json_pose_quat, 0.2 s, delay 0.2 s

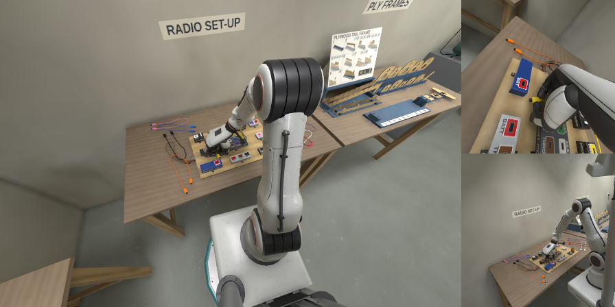R 511 86 6, -3 0 -100, 14 99 0, 3, tips 25 48 153, 26 83 155, 9 62 104, -14 57 92, -30 56 83. Base. Camera 12 138 714, 57 -14 -81, -25 -97 0
{"arm": {"position": [0.511, 0.086, 0.006], "rotation": [0.016, -0.069, -0.998, 0.000], "gripper": 0.003, "thumb": [0.025, 0.048, 0.153], "index": [0.026, 0.083, 0.155], "middle": [0.009, 0.062, 0.104], "ring": [-0.014, 0.057, 0.092], "little": [-0.030, 0.056, 0.083]}, "base": [0.000, 0.000, 0.000]}

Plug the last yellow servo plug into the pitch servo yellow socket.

{"arm": {"position": [0.510, 0.085, 0.010], "rotation": [0.016, -0.067, -0.998, 0.001], "gripper": 0.000, "thumb": [0.025, 0.055, 0.152], "index": [0.027, 0.078, 0.153], "middle": [0.009, 0.062, 0.097], "ring": [-0.014, 0.057, 0.086], "little": [-0.029, 0.057, 0.078]}}
